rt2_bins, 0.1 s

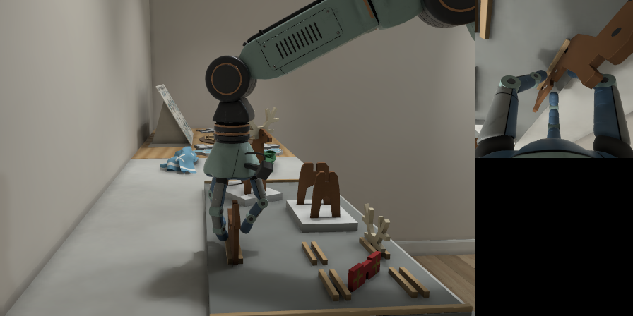R 584 -157 62, 0 -1 -100, 100 3 0, 44, tips 0 -21 147, 30 17 147, -30 17 147. Camera 612 585 322, -5 -98 -19, -100 5 0

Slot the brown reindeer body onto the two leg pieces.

0 128 128 128 128 128 128 186 128 129 128 128 128 128 129 127 128
